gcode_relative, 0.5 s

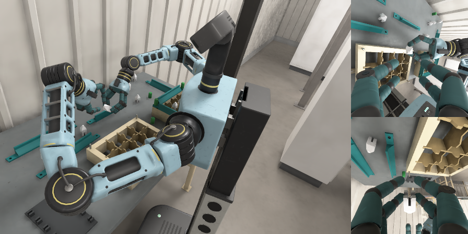R 434 -22 176, 0 71 -71, -100 0 0, 16, tips 19 -16 131, 19 16 131, -19 17 131, -19 -17 131. L 421 97 287, 0 -71 -71, 0 -71 71, 38, tips 19 27 131, 19 -27 131, -19 -27 131, -19 27 131. Base. Camera -6 696 760, 17 -80 -57, -93 -32 17

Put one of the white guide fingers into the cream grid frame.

T1 G91 G1 X0.0 Y0.0 Z0.0 A0.0 B0.0 C0.0 S16.2
T1 M100 (ring) 0.0 1.1 -0.1
T2 G91 G1 X-0.3 Y-32.5 Z-35.9 A-2.0 B0.1 C0.0 S38.3
